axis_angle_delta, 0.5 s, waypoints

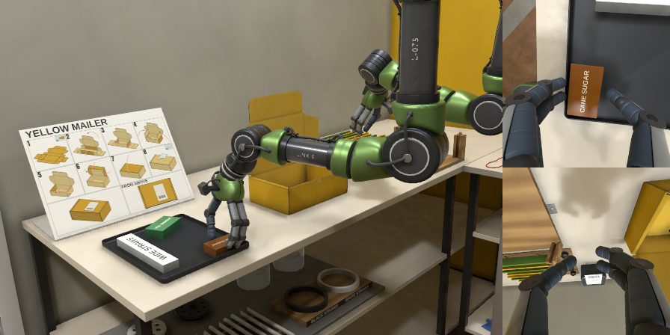R 528 -265 966, 42 0 -91, 0 100 0, 28, tips 0 -23 145, 12 22 146, -12 22 146. L 446 375 834, -7 26 -96, 100 0 -7, 59, tips 0 38 145, 12 -37 147, -12 -37 147. Base. Camera -402 1020 1306, 72 -63 -28, -67 -74 -5

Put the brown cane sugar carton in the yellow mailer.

right position: 0.0 0.0 0.0; gripper: 2.7; thumb: 0.0 0.0 0.0; index: 0.0 -0.1 0.0; middle: 0.0 0.0 0.0
left position: 1.5 0.0 -0.7; rotation: 0.47 -0.83 0.28 0.3; gripper: 5.1; thumb: 0.0 -0.3 0.1; index: 0.0 0.3 0.0; middle: 0.0 0.3 0.0
base: 0.0 0.0 0.0
